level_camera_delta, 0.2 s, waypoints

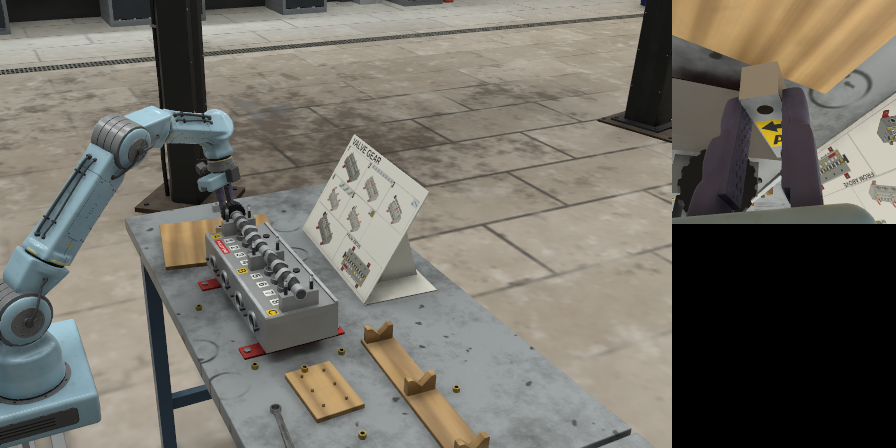R -264 791 1758, 17 98 -11, 52 1 86, 19. Base. Camera 922, 1 43 90, 100 -1 0

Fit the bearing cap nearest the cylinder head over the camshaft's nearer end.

R497444499502514500481 B500500500
